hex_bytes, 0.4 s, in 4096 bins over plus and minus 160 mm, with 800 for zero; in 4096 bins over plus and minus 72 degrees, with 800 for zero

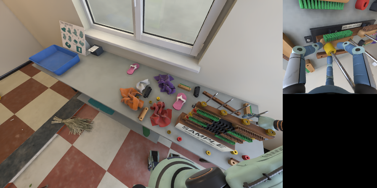R 732 694 221, -27 86 43, -45 -51 73, 44, tips 0 -31 146, 26 15 147, -26 15 146. Base. Camera 774, 0 84 55, 100 0 0

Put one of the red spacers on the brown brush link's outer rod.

80B9D84EF800800800B06800800800800800800800800800800800800
